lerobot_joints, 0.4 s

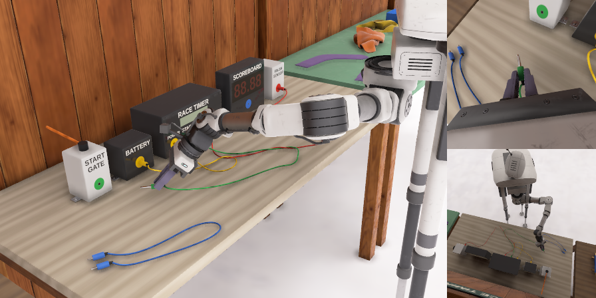R joints -72 105 105 112 126 54 -79, 819 201 74, 64 24 -73, 36 -93 0, 13. Torso joints 587. Base. Camera 318 1332 781, 24 -86 -45, -97 -25 -4
{"j1.pos": -71.8, "j2.pos": 104.9, "j3.pos": 105.1, "j4.pos": 111.7, "j5.pos": 126.1, "j6.pos": 53.9, "j7.pos": -79.2, "grip.pos": 11, "t1.pos": 587.2, "forward.pos": 0.0, "left.pos": 0.0, "turn_left.pos": 0.0}

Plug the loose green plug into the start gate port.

{"j1.pos": -67.1, "j2.pos": 102.4, "j3.pos": 107.9, "j4.pos": 89.6, "j5.pos": 93.0, "j6.pos": 31.2, "j7.pos": -23.1, "grip.pos": 0, "t1.pos": 586.8, "forward.pos": -0.1, "left.pos": -0.1, "turn_left.pos": 0.0}
